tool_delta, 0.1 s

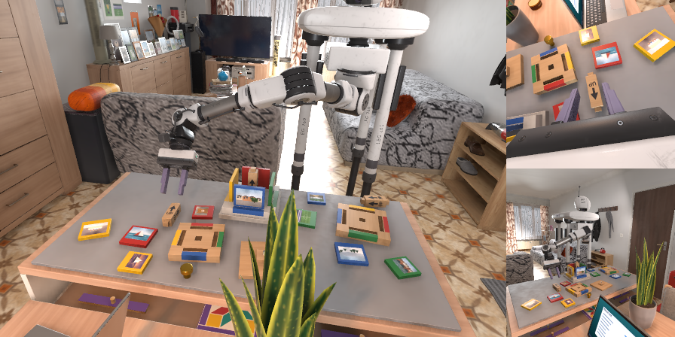R -222 473 764, -9 73 -68, -99 2 15, 42. Base. Camera 568, 1 46 89, 100 -3 0

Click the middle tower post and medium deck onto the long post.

R490501512500501497500 B500500500
